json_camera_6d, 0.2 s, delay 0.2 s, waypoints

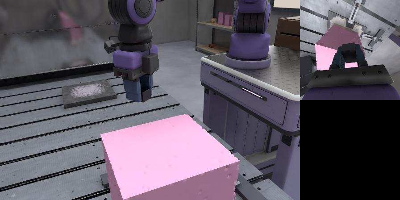R -25 -18 549, 5 90 43, 60 -37 71, 30. Camera 579, -6 -90 -42
{"arm": {"position": [-0.025, -0.018, 0.549], "rotation": [-0.796, -0.220, 0.564, 0.603, -0.371, 0.706], "gripper": 0.030}}

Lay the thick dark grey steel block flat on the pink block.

{"arm": {"position": [0.007, 0.008, 0.459], "rotation": [-0.797, -0.219, 0.563, 0.602, -0.367, 0.709], "gripper": 0.000}}
